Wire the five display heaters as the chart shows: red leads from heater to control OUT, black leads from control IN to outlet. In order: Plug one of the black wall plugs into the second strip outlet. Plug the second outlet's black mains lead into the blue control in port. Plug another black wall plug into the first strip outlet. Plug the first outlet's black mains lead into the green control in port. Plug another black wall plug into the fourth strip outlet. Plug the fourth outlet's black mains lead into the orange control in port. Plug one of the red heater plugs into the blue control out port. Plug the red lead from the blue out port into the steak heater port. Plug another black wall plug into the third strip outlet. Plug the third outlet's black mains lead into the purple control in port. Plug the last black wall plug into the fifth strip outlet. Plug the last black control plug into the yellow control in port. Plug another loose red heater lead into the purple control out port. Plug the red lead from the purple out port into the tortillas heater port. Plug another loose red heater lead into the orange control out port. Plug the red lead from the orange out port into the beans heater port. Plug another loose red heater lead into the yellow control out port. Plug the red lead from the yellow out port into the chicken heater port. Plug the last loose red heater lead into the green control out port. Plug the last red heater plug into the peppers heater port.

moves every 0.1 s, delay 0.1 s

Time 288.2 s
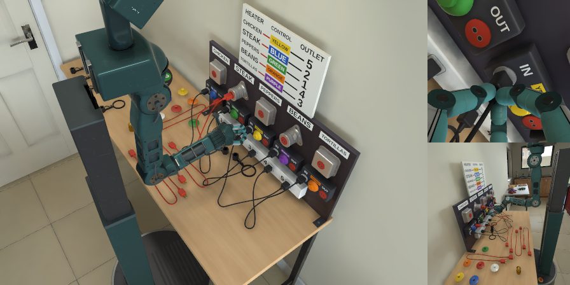C548 R532788520575539554566454441004t500487652i505503648m489506651e444760445

R492488493t500498500i502501500m499501499
R488482491t500497500i504502500m498501499
R486479490t500491500i512507502m491505501
R489484492t500488501i516509504m488507502
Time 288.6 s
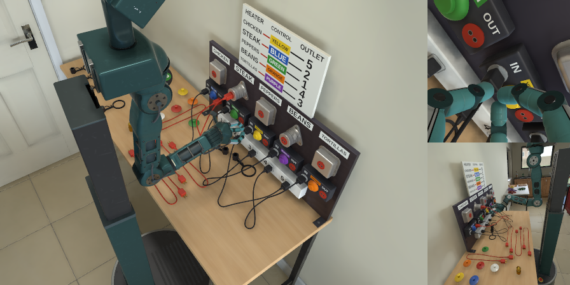C548 R528782518575539554566454441010t500484652i507504649m487507650e441759443

R495493497t500490501i514508503
Ri509505502
hold
R500500500
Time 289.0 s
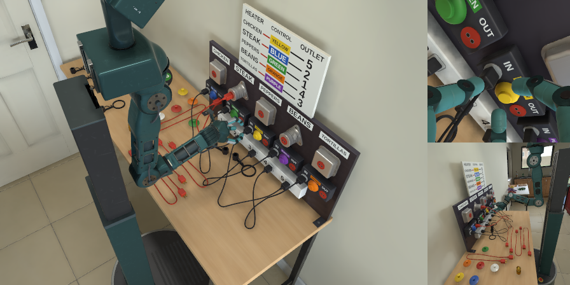C548 R526779516575539553566454441038t500472653i523513652m476514652e438759442

B496500500
Ri501501500 B484500500
B473500500
B470500500
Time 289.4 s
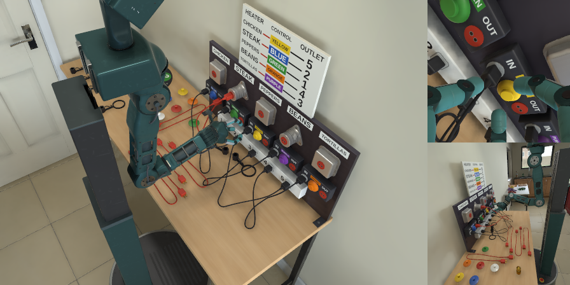C548 R522779514575540553567454441039t500472653i524514652m476514652e433759439

B479500500
hold
hold
hold
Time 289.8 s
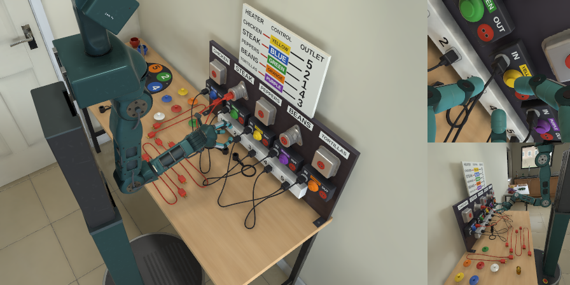C548 R514778510575539554566454441039t500472653i524514652m476514652e428759436

hold
hold
hold
hold
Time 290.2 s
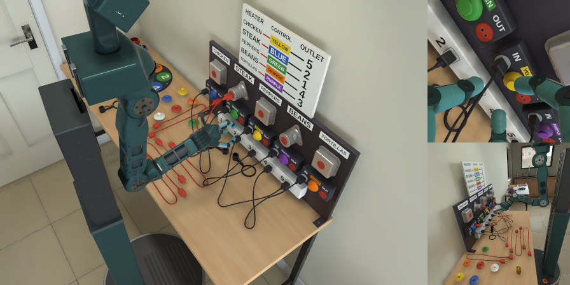C548 R516779511575539554566454441039t500472653i524514652m476514652e429759437

hold
hold
hold
R495497498495494495500
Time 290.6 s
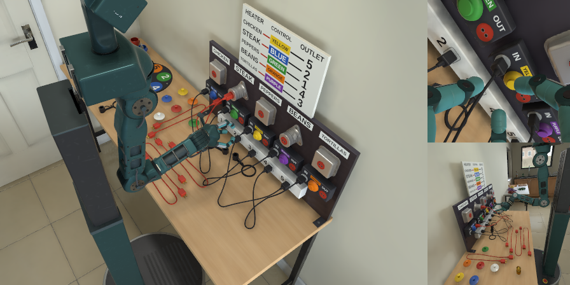C548 R517779511575540553566454441039t500472653i524514652m476514652e429759437

R489494495489488490500
R486493495485484487500
R485493496482481486500
R483493497482479486500
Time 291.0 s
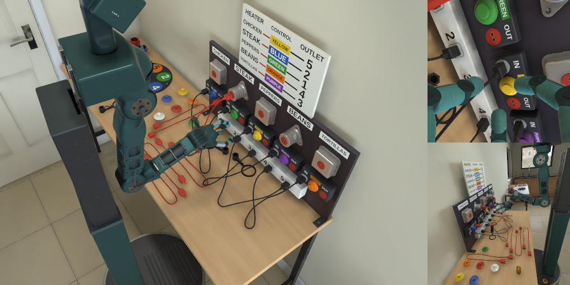C548 R511777509570538561567436463039t500472653i524514652m476514652e428759436

R481494498483478486500
R479495499484476486500
R477496500485476487500
R477497501486475487500
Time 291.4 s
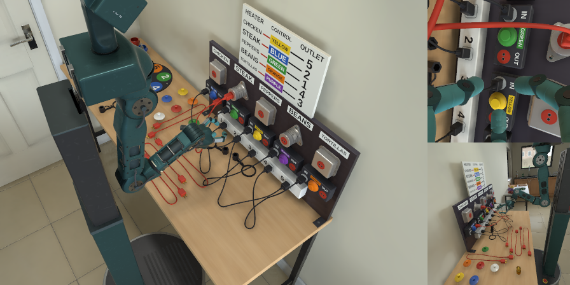C548 R501774509553542574555417508039t500472653i524514652m476514652e428759436

R476499501486475487500
R476501502487474488500
R475503503489473488500
R475504504490473488500
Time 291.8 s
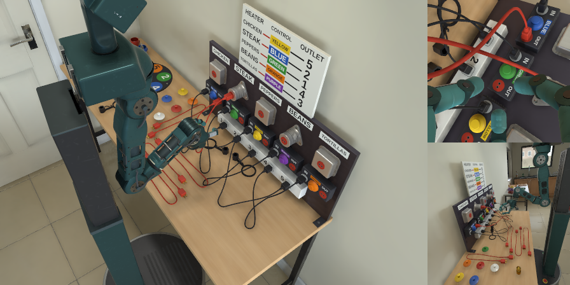C548 R492774510534548581533413537039t500472653i524514652m476514652e428759435

R474505503490473488500
R474506503491472488500
R474508502491472488500
R476510502491472488500
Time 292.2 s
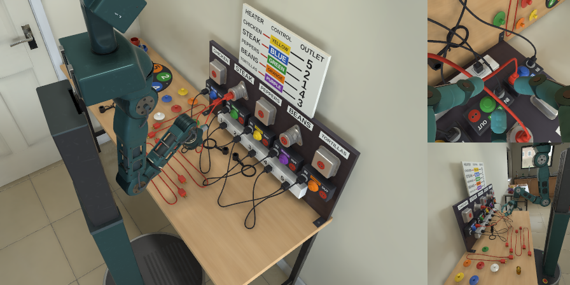C548 R478777511507556582493418557039t500472653i525514652m476514652e429759433

R477510501491472488500
R478510500491473488500
R479511499490473489500
R481512498490472489500
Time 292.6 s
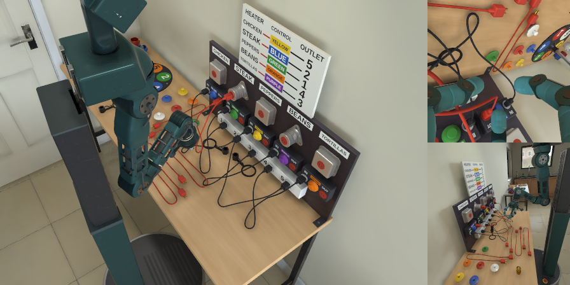C548 R469782511488566574460429558039t500472653i525514652m476514652e431759431

R482512498490472489500
R483512498490472489500
R483512497489472490500
R484511496489473490500
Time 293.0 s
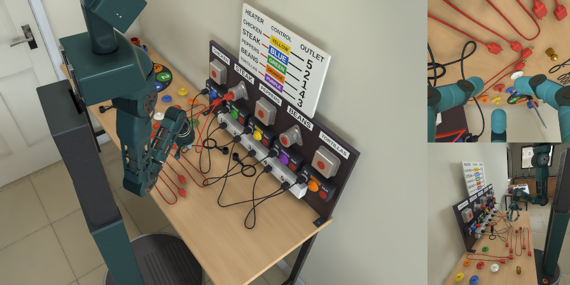C548 R460788509472581551425448541039t500472653i525514652m476514652e436759433

R485511496489473491500
R486512496488472491500
R488512496488472491500
R489512495488473492500
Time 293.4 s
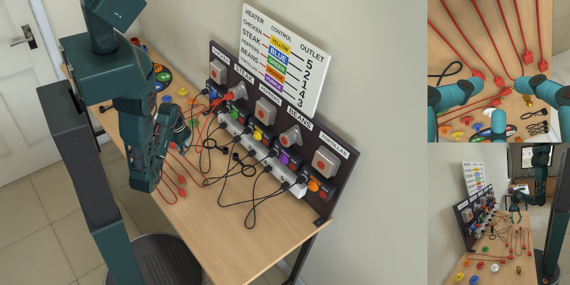C548 R455793506468591527409463517039t500472653i525514652m476514652e439760435

R489512494487473492500
R490512494486473492500
R492512494486473492500
R493512493485474492500
